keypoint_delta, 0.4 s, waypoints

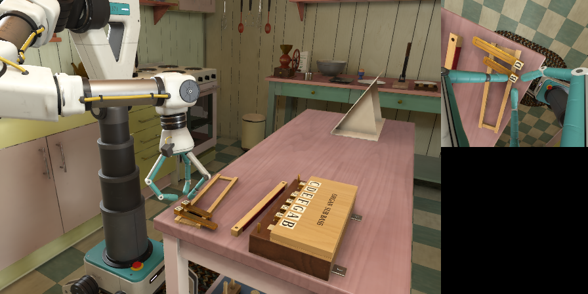R -84 423 705, 11 99 -8, -80 14 59, 29, tips 0 -21 167, 18 11 167, -18 10 167. Base. Camera 438, 0 35 94, 100 -1 0

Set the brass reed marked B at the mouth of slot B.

R496522502t500500500i500500500m499500500 B500500500
